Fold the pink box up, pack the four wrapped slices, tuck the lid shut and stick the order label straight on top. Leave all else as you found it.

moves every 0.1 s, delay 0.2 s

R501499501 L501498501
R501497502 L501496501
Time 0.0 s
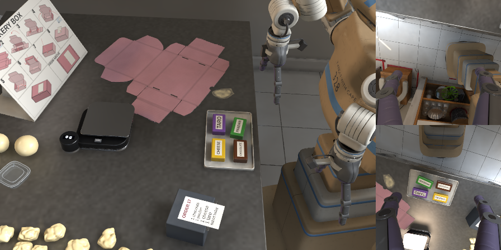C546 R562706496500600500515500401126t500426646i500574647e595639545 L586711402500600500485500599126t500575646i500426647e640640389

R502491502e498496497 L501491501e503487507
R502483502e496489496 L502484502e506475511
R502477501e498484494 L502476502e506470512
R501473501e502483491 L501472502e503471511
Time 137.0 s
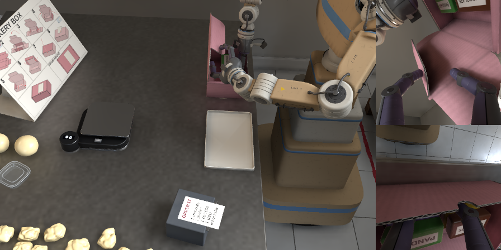C546 R554771585492595470497470405000t500499642i500508646e581682651 L528732560466520592450579464042t500526645i500467647e605703476

Lt500510502i500498501
L500499500i500488504
L501483500498500503500i500483505e499490494
L502466501497501506500i500489502
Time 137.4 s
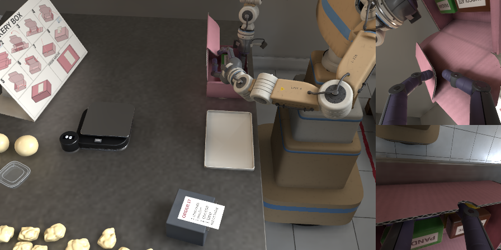C546 R554771585492595470497470405000t500499642i500508646e581682651 L529732560466520592450579464023t500520643i500480644e605704476

L500467497501499497500
L497476491506497486500i500499500
L497486474505497487500i500504499
L498495457502499494500i500505499
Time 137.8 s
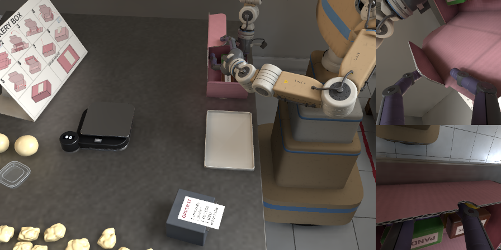C546 R554771585492595470497470405000t500499642i500508646e581682651 L528721558465521591455582464048t500530646i500465647e606698473

L498499448501500498500
L498500450501499497500
L495502462502497489500
L492504477504494480500
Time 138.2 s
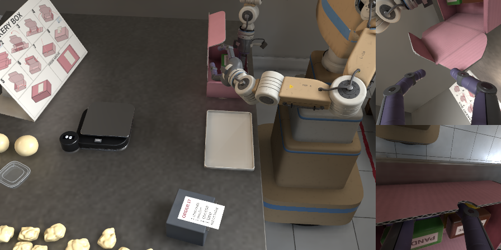C546 R554771585492595470497470405000t500499642i500508646e581682651 L526720540465521591461585466043t500530646i500470646e608694469

L491506490505492476500
L491506496505492475500t500501500
L491506499505492475500
L491507500504492474500
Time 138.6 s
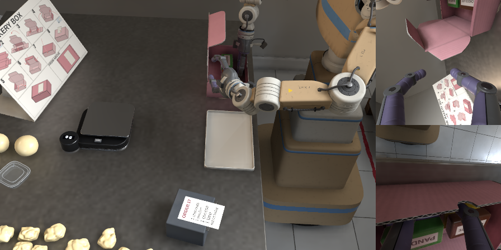C546 R554771585492595470497470405000t500499642i500508646e581682651 L523722531464526590490594469043t500530646i500470646e607691469

L492507501504492475500
L492506501505492475500
L491506500505492475500
L491506500504492475500i500499500
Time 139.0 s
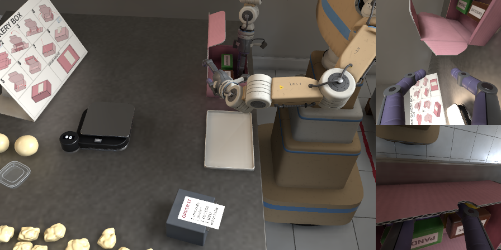C546 R554771585492595470497470405000t500499642i500508646e581682651 L518726530465533587530593477044t500530646i500470646e600691473

L491506501504492475500
L491507502505493475500
L492507503505493475500
L491506503504492475500t500501500
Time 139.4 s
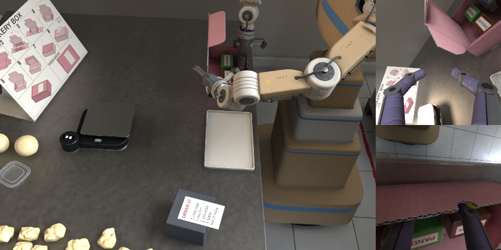C546 R554771585492595470497470405000t500499642i500508646e581682651 L514730530469540586565575489044t500530646i500470646e591687479

L491507504504491475500
L492509506504491475500
L494514512504492475500
L495517520504492475500
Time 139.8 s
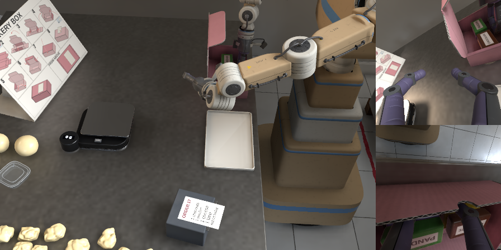C546 R554771585492595470497470405000t500499642i500508646e581682651 L509734531474544586589546503045t500531646i500469646e579681494

L495520526505492475500
L496521529505492476500
L500514522503494483500
L501505509
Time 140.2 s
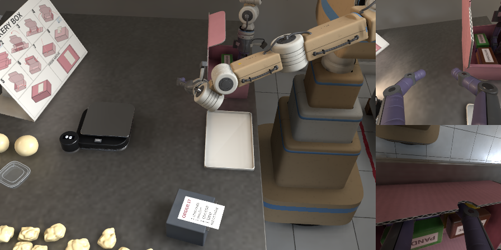C546 R554771585492595470497470405000t500499642i500508646e581682651 L506741539483547587598510514045t500531646i500469646e575686506

hold
hold
L511499501501498501500e501491487
L522500503501499500500e504485471
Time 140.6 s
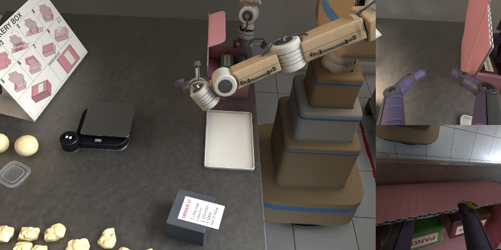C546 R554771585492595470497470405000t500499642i500508646e581682651 L506744543484547587598500518045t500531646i500469646e575690510

L531498505
L533497508499500499500
L533497514499499499500t500501501
L528496517500497500500t500502501
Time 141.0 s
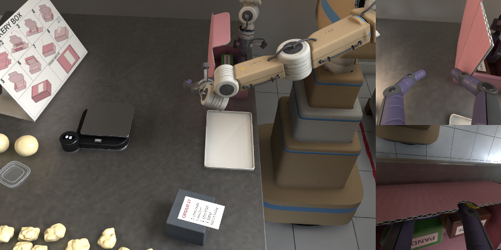C546 R554771585492595471497470405000t500499642i500508646e581682651 L514745544482546587598500520044t500530645i500469646e578687499

L521495520500493501500t500503501
L516495524500491501500
L505495513t500507501
L492497495501501500500t500507501
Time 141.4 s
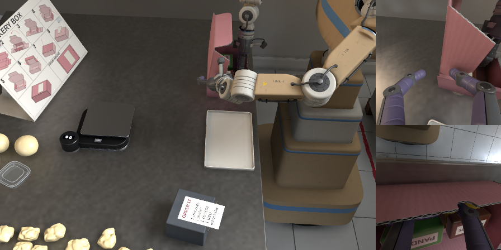C546 R554771585492595471497470405000t500499642i500508646e581682651 L524745550476548584596500527041t500527645i500469646e593699484

L484498483501506499500t500506501e470474515
L483499479501507499500e462466524
L487496483500504501500
L495495493t500498499
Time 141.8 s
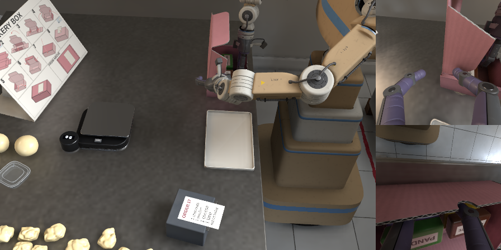C546 R554771585492595470497470405000t500499642i500508646e581682651 L520745545480547586597499523049t500535647i500469646e587693487

L500497499t500497499
hold
Lt500498500
hold
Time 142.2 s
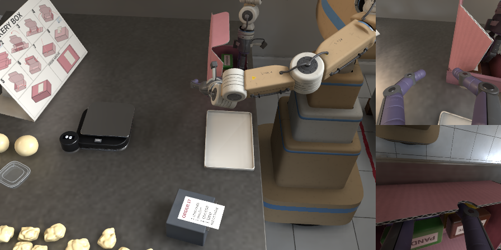C546 R554771585492595470497470405000t500499642i500508646e581682651 L518744543480547586597500522047t500533646i500469646e585691489

hold
hold
L503498503
L503498504
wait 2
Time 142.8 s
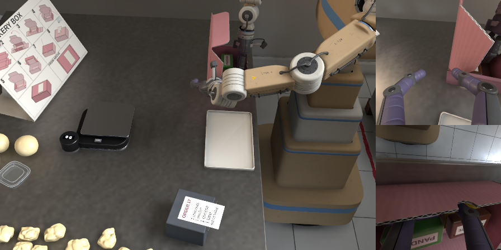C546 R554771585492595470497470405000t500499642i500508646e581682651 L518744544480547586597500522046t500531646i500469646e585691489

R502483505501501499500 L519497488496508505500t500497500i500503500
R502462508500503499500t500514491i500468480 L535496476492515510500t500495499i500507499
R503450513498505497500t500503498i500484492 L541495482490519514500t500496500i500504500
R504452522495508494500t500490503i500502499 L540496495488523516500t500495500i500504500
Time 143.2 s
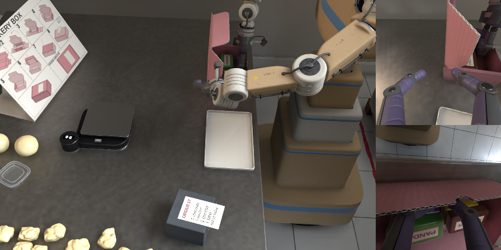C546 R554766586492595471496471405000t500499643i500508646e581681652 L523744540484550585599506515043t500530646i500470646e586690487

R502463534491513490500t500488503i500506500e495487549 L536498504487524516500i500504501
R498475543488518487500t500489503i500507501 L533499509487524516500t500491500i500510500
R497484546487522484500t500490501i500509501 L530499512488524516500t500494499i500509498
R497491546487523483500i500507501 L527499515488524516500t500486496i500519493
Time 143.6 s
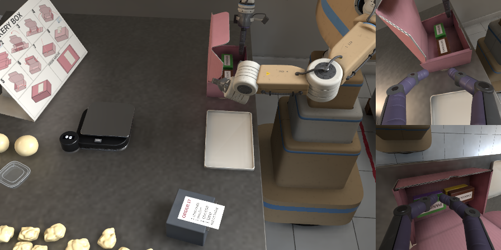C546 R554749597496593463478463410004t500489645i500510646e578672668 L538744537498562578594529480032t500524646i500476647e593686477

R497494544486522484500t500493500i500508500 L521499520488524516500t500496500i500504500
R497495543486522485500 L516501525487524517500
R495495544486522484500t500493500i500508500 L511501532487524517500t500500503i500497504
R492495540487522485500 L508501534488523516500t500498501i500501502
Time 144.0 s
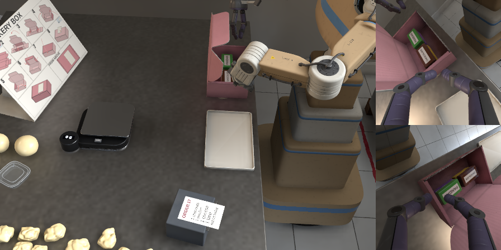C546 R553745616501583445441456433022t500480646i500519647e584678694 L549745544506576565570543443009t500514644i500489644e594683475

R484497533487522485500t500494500i500506500 L507502534488523516500t500496501i500503501e475486526
R475498526486523484500t500495500i500505500 L507502535487524517500t500494498i500508497
R466499518486522485500 L507503535487523517500t500495500i500505500
R461500513487522485500t500497500i500503500 L507507535488522516500t500495500i500505500e476490539
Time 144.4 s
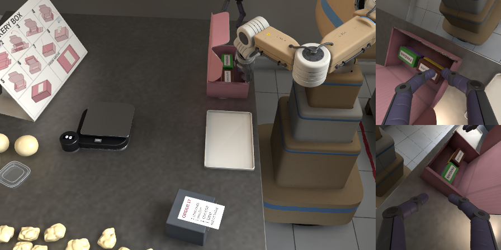C546 R547744631497570429414463466036t500473646i500526647e594684710 L552746558505588547533543416008t500512646i500488647e585680484

R458500510487523485500 L506518535490519514500e479493540
R458499508487523486500t500498500i500502500 L504529532493514510500t500497500i500503500
R457499503487522486500 L502538526496508506500t500492496i500512494
R459500495488521486500 L500541518t500483491i500525486
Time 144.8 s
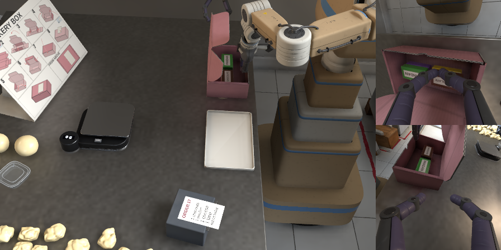C546 R529744637486556419402481504043t500470646i500529647e593688707 L554753573497595531497531405000t500507646i500493647e576676500

R468500476492514491500 L500537508t500480489i500529483
R480500462497506497500 L501529502t500487494i500519490
R491499471 L502516499t500495497i500509496
R499499488 Lt500497498
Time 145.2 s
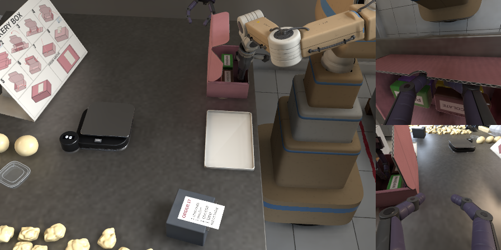C546 R512744630475546415404501529045t500469646i500530647e585690688 L553770580495596529492529405000t500504644i500494646e574686511

R501499499 L502506500t500489493i500524486
R502499500500501500500 Lt500481487i500536474
Lt500480487i500537474
hold
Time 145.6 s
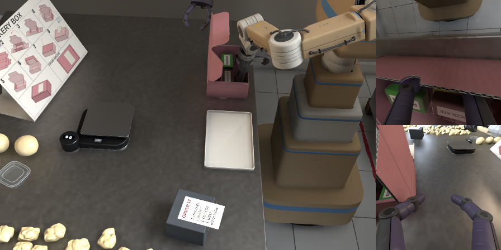C546 R511744627474547416405500530045t500469646i500530647e584690686 L553771579495595529492529405000t500503643i500493646e574687511

Lt500480488
Lt500504504i500502502
R503497499
Li500503501
Lt500501500i500511495
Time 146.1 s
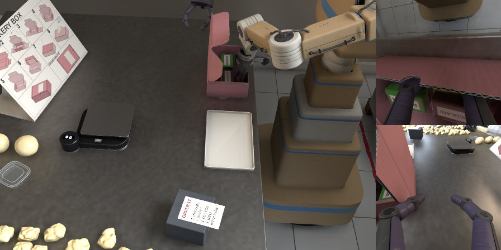C546 R511744627473547416405500530045t500469646i500530647e584690686 L553771580495595530492529405000t500503643i500492647e574687511

Lt500489494i500527485
Lt500481488i500538474
Lt500479487i500540472
R509498498 Li500539473
R520499496 Lt500480488
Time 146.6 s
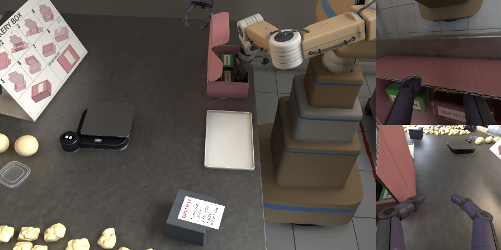C546 R511744627473547416405500530045t500469646i500530647e584690687 L553771580495595530492530405000t500502643i500492646e574687511

R528499495e518518532
R529498494
R529498489500501500500
R526498483500504500500
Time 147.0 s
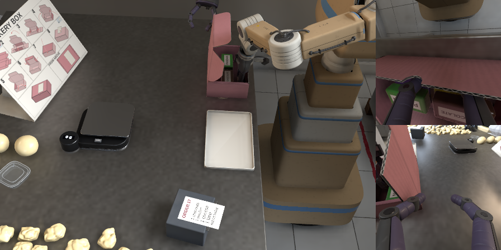C546 R519744625473547416405500531044t500470646i500530647e592697699 L553771580495595530492530405000t500502643i500493646e574687511

R521498478500507500500
R516498474499509500500t500496501
R507497483499506500500
R496497503499499500500t500493502
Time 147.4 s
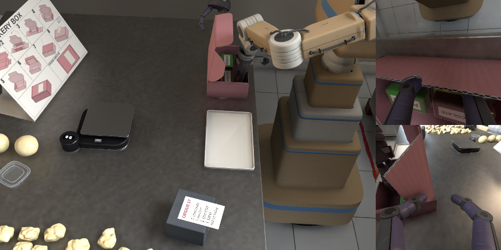C546 R527745620468548418407500536041t500472645i500530647e598704703 L553771580495595530492530405000t500502643i500493646e574687511

R488499518500495500500
R485500524500493500500t500496501
R488498520500495500500t500498500
R495498509500498500500t500501500
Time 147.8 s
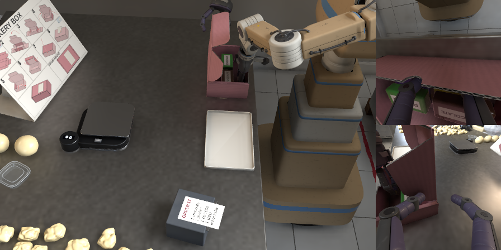C546 R527744620467547418407500538046t500467647i500530647e599704703 L553771580495595530492530405000t500502643i500493646e574687511

Rt500503499
R501498500
hold
R501496499501497503500 L502493497t500483490i500536477
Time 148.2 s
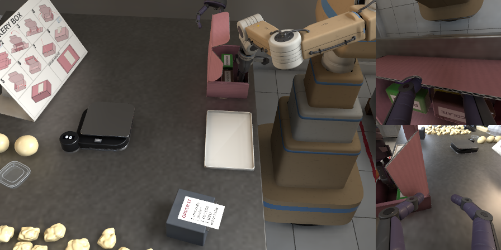C546 R523744625471547417406500533046t500467646i500530647e596700702 L553771580495595530492530405000t500502643i500493646e574687511

R501493497504492508500 L503473495499499499500t500493496i500522488
R502491497506489512500 L502454492501498499500t500505502i500503498
R503490497506488512500 L503451484503498498500t500509503i500496500
R503490497505487512500 L501457473505497497500t500510502i500493500
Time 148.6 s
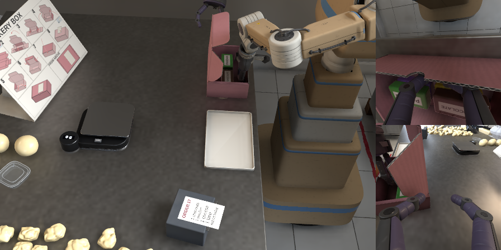C546 R523743625473547416404494528045t500468646i500530647e594699702 L554766579495595530492529405000t500503643i500493647e574684510

R502490496505488512500 L498466462507494495500e516482458
R502490496506488513500 L495475455509492493500t500509500i500491500
R503489496506487513500 L493482450510492492500i500493500
R503490497506488512500 L492487449511492492500t500510500i500490500
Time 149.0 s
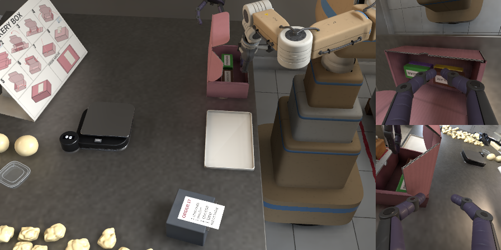C546 R524740624479550416404475509045t500468646i500530647e591693700 L553749569497593536499536407008t500513646i500488646e577675496

R502490497506488512500 L492488450511491493500
R502490497506488512500 L486486456511490492500t500509500i500491500
R503490497505488512500 L476484464513489491500
R502491498505488513500 L466482477514489491500t500505500i500494500
